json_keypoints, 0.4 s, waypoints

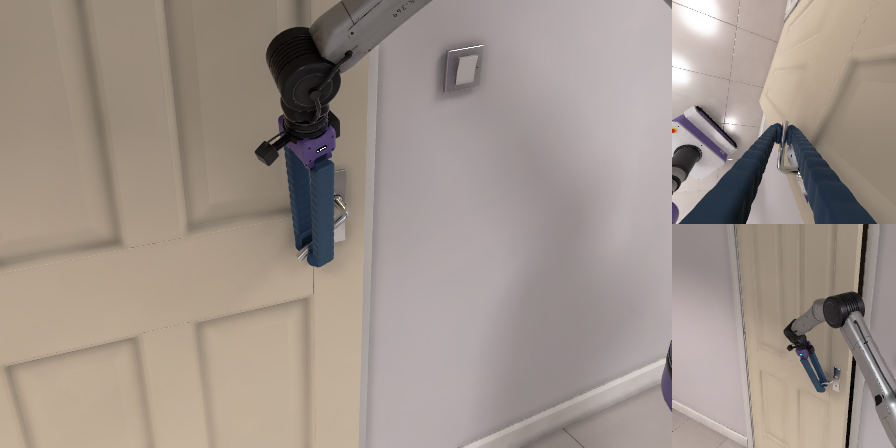R 121 -789 968, -38 -9 -92, -57 -76 31, 13. Camera 1226 -425 1688, -83 -24 -50, -28 96 0
{"arm": {"points": [166.2, -777.9, 1078.5, 130.0, -776.9, 963.0, 111.4, -801.6, 973.2]}}

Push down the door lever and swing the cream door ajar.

{"arm": {"points": [248.4, -736.5, 1097.3, 215.9, -746.6, 981.8, 201.6, -759.0, 988.6]}}
